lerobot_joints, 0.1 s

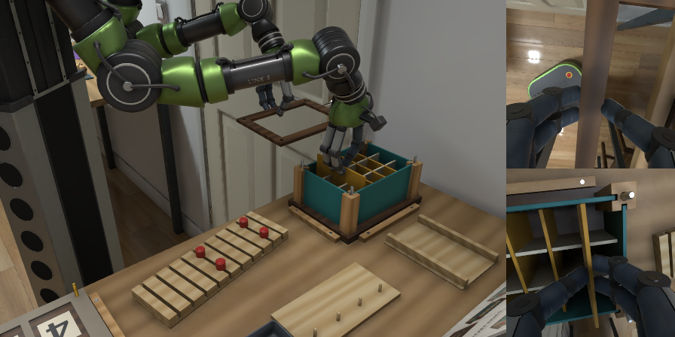R joints -23 22 77 16 -71 148, 585 20 120, -8 -11 -99, -59 -80 14, 0, tips 0 -8 144, 12 7 146, -12 7 146. L joints 11 -18 125 28 -79 135, 396 229 143, 0 0 -100, 81 -58 0, 17, tips 0 18 145, 12 -16 146, -12 -16 146. Torso joints 845. Base. Camera 658 -795 566, -26 83 -49, 96 29 -2
{"right_j1.pos": -23.5, "right_j2.pos": 22.5, "right_j3.pos": 76.6, "right_j4.pos": 16.4, "right_j5.pos": -71.1, "right_j6.pos": 148.5, "right_grip.pos": 0, "right_thumb_x.pos": 0.0, "right_thumb_y.pos": -8.3, "right_thumb_z.pos": 144.5, "right_index_x.pos": 11.5, "right_index_y.pos": 7.2, "right_index_z.pos": 146.2, "right_middle_x.pos": -11.5, "right_middle_y.pos": 7.5, "right_middle_z.pos": 145.9, "left_j1.pos": 10.7, "left_j2.pos": -17.5, "left_j3.pos": 125.4, "left_j4.pos": 28.2, "left_j5.pos": -79.1, "left_j6.pos": 135.4, "left_grip.pos": 13, "left_thumb_x.pos": 0.0, "left_thumb_y.pos": 17.8, "left_thumb_z.pos": 144.9, "left_index_x.pos": 11.5, "left_index_y.pos": -16.1, "left_index_z.pos": 146.4, "left_middle_x.pos": -11.5, "left_middle_y.pos": -16.2, "left_middle_z.pos": 145.8, "t1.pos": 845.0, "forward.pos": 0.0, "left.pos": 0.0, "turn_left.pos": 0.0}

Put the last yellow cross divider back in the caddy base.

{"right_j1.pos": -23.5, "right_j2.pos": 22.3, "right_j3.pos": 76.3, "right_j4.pos": 16.4, "right_j5.pos": -70.7, "right_j6.pos": 148.3, "right_grip.pos": 0, "right_thumb_x.pos": 0.0, "right_thumb_y.pos": 5.4, "right_thumb_z.pos": 137.5, "right_index_x.pos": 11.5, "right_index_y.pos": -3.4, "right_index_z.pos": 141.1, "right_middle_x.pos": -11.5, "right_middle_y.pos": -3.0, "right_middle_z.pos": 141.2, "left_j1.pos": 10.7, "left_j2.pos": -17.6, "left_j3.pos": 125.4, "left_j4.pos": 28.3, "left_j5.pos": -79.1, "left_j6.pos": 135.3, "left_grip.pos": 2, "left_thumb_x.pos": 0.0, "left_thumb_y.pos": -4.9, "left_thumb_z.pos": 134.7, "left_index_x.pos": 11.5, "left_index_y.pos": 1.1, "left_index_z.pos": 139.3, "left_middle_x.pos": -11.5, "left_middle_y.pos": 1.6, "left_middle_z.pos": 138.0, "t1.pos": 845.0, "forward.pos": 0.2, "left.pos": 0.0, "turn_left.pos": 0.0}
